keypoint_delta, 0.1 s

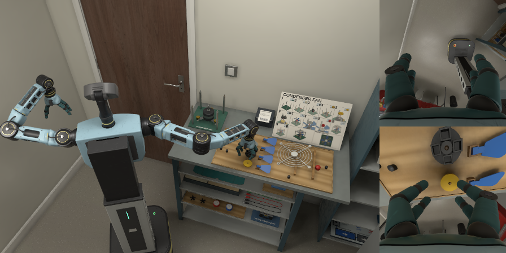R 288 1366 1201, -1 100 0, 88 1 -47, 52, tips 19 -34 131, 19 34 131, -19 34 131, -19 -34 131. L -818 1143 1360, 0 100 0, 98 0 18, 112, tips 19 66 131, 19 -66 131, -19 -66 131, -19 66 131. Base. Camera 1457, -2 69 73, 100 4 0

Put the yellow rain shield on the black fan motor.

R512529483507500497500499503t500501500i500500500m500500500r500501500 L500500501500500499500500499r500500500 B500500500
